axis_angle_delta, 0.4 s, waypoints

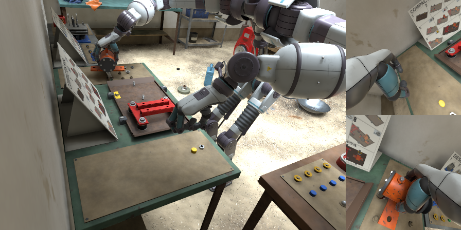R 725 -374 95, -1 0 -100, 98 -20 -1, 66, tips 22 14 153, 34 101 155, 9 101 155. L 651 416 174, 0 0 -100, -100 9 0, 16, tips 24 -33 133, 26 -84 135, 9 -54 93. Base. Camera 978 856 608, -42 -70 -57, -89 44 12

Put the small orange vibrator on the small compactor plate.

right position: -1.7 6.1 1.5; rotation: 0.01 -0.01 1.00 25.5; gripper: 5.1; thumb: 0.2 3.7 -0.7; index: -0.1 -1.9 -0.3; middle: -0.1 -1.8 -0.5
left position: -0.2 0.1 0.1; rotation: -0.44 -0.90 -0.02 0.2; gripper: 1.6; thumb: 0.0 0.0 0.0; index: 0.0 0.0 0.0; middle: 0.0 0.0 -0.1
base: 0.0 0.0 0.0
